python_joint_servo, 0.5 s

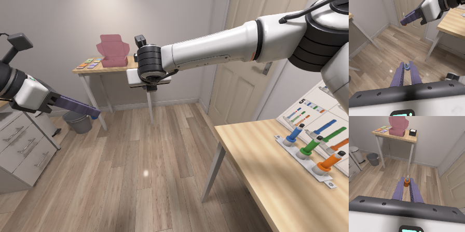R joints 118 13 -114 88 -119 59 86, 671 -13 1037, 82 7 -57, 8 -100 0, 18. L joints 131 57 -120 108 -66 49 -4, 531 168 1031, 43 -48 -77, -75 -66 0, 19. Torso joints 288. Base. Head -12 38. Camera 155 -18 1270, 77 -16 -62, -21 -98 0
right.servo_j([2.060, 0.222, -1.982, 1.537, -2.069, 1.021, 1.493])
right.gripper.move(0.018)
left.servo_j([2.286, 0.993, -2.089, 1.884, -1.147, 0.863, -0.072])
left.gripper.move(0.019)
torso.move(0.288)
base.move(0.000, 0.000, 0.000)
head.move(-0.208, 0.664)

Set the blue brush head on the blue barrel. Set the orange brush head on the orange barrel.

right.servo_j([2.063, 0.224, -1.981, 1.543, -2.071, 1.024, 1.498])
right.gripper.move(0.012)
left.servo_j([2.290, 0.996, -2.089, 1.889, -1.150, 0.863, -0.068])
left.gripper.move(0.013)
base.move(0.050, 0.000, -0.013)
